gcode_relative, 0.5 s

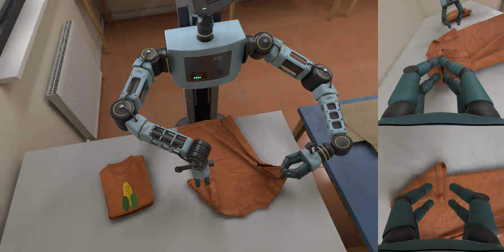R 515 -106 868, 0 0 -100, -100 -5 0, 30, tips 19 -23 131, 19 23 131, -19 23 131, -19 -23 131. L 561 219 900, 16 -92 -35, -95 -4 -32, 0, tips 19 2 131, 19 -9 132, -19 -8 133, -19 7 133. Base. Camera 829 -141 1753, -53 2 -84, 14 99 -6

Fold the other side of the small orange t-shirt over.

T1 G91 G1 X-1.2 Y-2.0 Z-34.1 A0.0 B0.0 C0.0 S29.9
